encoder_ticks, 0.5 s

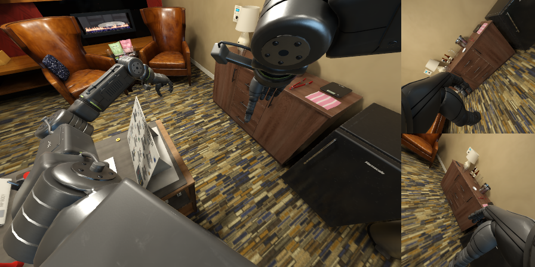R joints 149 9 -111 110 106 -67 94, 408 56 490, 0 0 -100, 100 0 0, 81, tips 13 -10 103, 18 89 104, 3 90 105, -11 90 102, -24 88 86. L joints 29 70 -14 88 78 -62 -24, 549 488 307, 16 12 -98, -92 38 -11, 40, tips 13 -13 104, 20 -66 106, 5 -66 105, -9 -34 55, -18 -33 50. Torso joints 849. Base. Camera 120 41 695, 56 32 -77, 49 -87 0
3747,2149,781,3304,3255,1289,3117,81,13,-10,103,18,89,104,3,90,105,-11,90,102,-24,88,86,2379,2847,1892,3044,2934,1348,1778,40,13,-13,104,20,-66,106,5,-66,105,-9,-34,55,-18,-33,50,849,0,0,2048

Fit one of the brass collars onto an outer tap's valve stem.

3747,2149,781,3304,3255,1289,3117,81,13,-10,103,18,89,104,3,90,105,-11,90,102,-24,88,86,2232,2935,2005,2875,2946,1481,1871,40,13,-13,104,20,-66,105,5,-66,106,-9,-34,55,-18,-33,49,849,0,0,2048
